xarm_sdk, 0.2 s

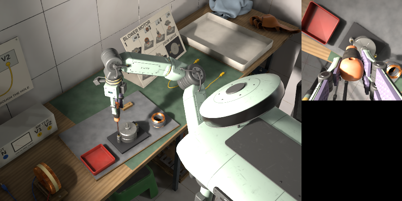R 629 111 1105, 0 0 -100, 53 -85 0, 31. Base. Camera -247 676 2148, 54 -47 -70, -65 -76 0
arm.set_servo_cartesian([628.6, 111.2, 1104.7, -180.0, 0.0, 32.0])
arm.set_gripper_position(220)
base.move(0.0, 0.0, 0.0)

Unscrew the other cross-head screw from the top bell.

arm.set_servo_cartesian([629.4, 110.6, 1102.7, -180.0, 0.5, 62.3])
arm.set_gripper_position(154)
